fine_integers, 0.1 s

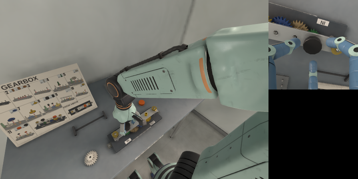R 260 49 112, 0 1 -100, 27 96 1, 55, tips 0 -35 147, 31 18 147, -31 18 147. Base. Camera 46 161 569, 58 -43 -69, -60 -80 0
26022,4942,11222,4340,31090,131,5499,0,-3528,14661,3086,1767,14706,-3094,1770,14712,0,0,0

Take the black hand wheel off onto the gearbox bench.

26156,4807,9752,4340,31104,134,5477,0,-3585,14641,3067,1746,14703,-3075,1750,14710,1,1,0
